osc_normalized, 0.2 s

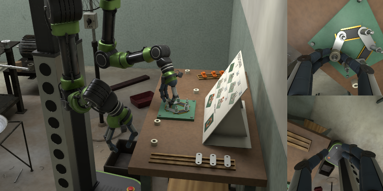R 360 -386 97, 0 0 -100, -77 -64 0, 33, tips 0 -26 145, 12 24 146, -12 24 146. L 388 115 42, -1 -1 -100, 81 -58 0, 25, tips 0 22 146, 12 -20 146, -12 -19 146. Base. Camera 825 -1350 820, -32 84 -44, 94 35 -3

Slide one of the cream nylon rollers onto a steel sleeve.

[0.000, 0.000, 0.000, 0.000, 0.000, 0.000, 0.49, 0.000, 0.000, 0.000, 0.000, 0.000, 0.000, 0.000, 0.000, 0.000, 0.000, 0.000, 0.071, 0.000, 0.000, 0.000, 0.50, 0.000, 0.000, 0.000, 0.000, -0.011, 0.000, 0.000, -0.011, 0.000, 0.000, 0.000, 0.000]
